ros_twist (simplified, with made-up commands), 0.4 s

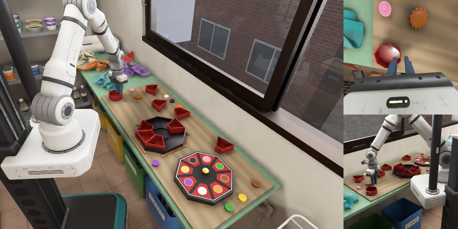R 240 458 897, 0 -1 -100, 71 -70 0, 20. Base. Camera 397 -691 1601, 12 79 -61, 99 -10 6

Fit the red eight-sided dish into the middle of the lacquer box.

twist: {linear: {x: 0.000, y: 0.000, z: -0.028}, angular: {x: 0.00, y: 0.00, z: 0.00}}
gripper: {position: 0.020}
cmd_vel: {linear: {x: 0.000, y: 0.000}, angular: {z: 0.000}}
